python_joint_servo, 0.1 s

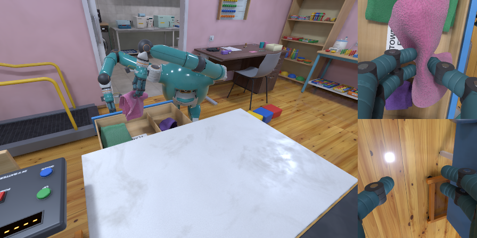R joints 122 144 -97 125 108 -57 -26, 378 -482 670, 30 17 -94, 82 46 34, 56, tips 0 -37 146, 12 36 147, -12 36 147. L joints 160 3 -70 38 -80 91 -73, 505 -277 891, 17 -25 -95, -83 -56 0, 9, tips 0 18 146, 12 -8 145, -12 -7 147. Torso joints 176. Base. Camera 1321 -59 1279, -83 1 -55, -1 100 3
right.servo_j([2.124, 2.512, -1.699, 2.189, 1.892, -0.991, -0.457])
right.gripper.move(0.056)
right.move_thumb(0.000, -0.037, 0.146)
right.move_index(0.012, 0.036, 0.147)
right.move_middle(-0.012, 0.036, 0.147)
left.servo_j([2.792, 0.053, -1.216, 0.668, -1.390, 1.585, -1.278])
left.gripper.move(0.009)
left.move_thumb(0.000, 0.018, 0.146)
left.move_index(0.012, -0.008, 0.145)
left.move_middle(-0.012, -0.007, 0.147)
torso.move(0.176)
base.move(0.000, 0.000, 0.000)

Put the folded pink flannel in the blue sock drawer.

right.move_index(0.012, 0.035, 0.147)
left.servo_j([2.749, 0.032, -1.206, 0.738, -1.387, 1.534, -1.277])
left.gripper.move(0.000)
left.move_thumb(0.000, 0.008, 0.142)
left.move_index(0.012, -0.004, 0.144)
left.move_middle(-0.012, 0.003, 0.143)
